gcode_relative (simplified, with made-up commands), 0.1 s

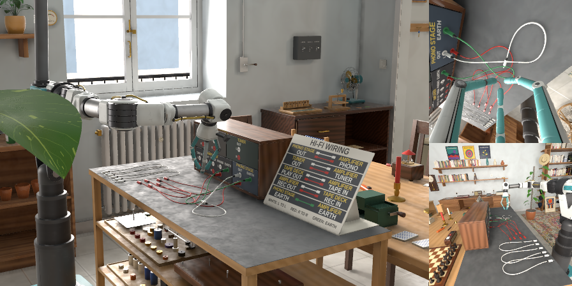R 429 -484 150, 10 35 -93, -99 10 -7, 20, tips 0 -16 199, 14 9 200, -14 8 199. Base. Camera -820 -2287 700, 57 79 -20, 81 -59 0

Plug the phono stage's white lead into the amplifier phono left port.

G91 G1 X0.9 Y-0.4 Z-4.3 A0.0 B0.0 C1.5 S20.2
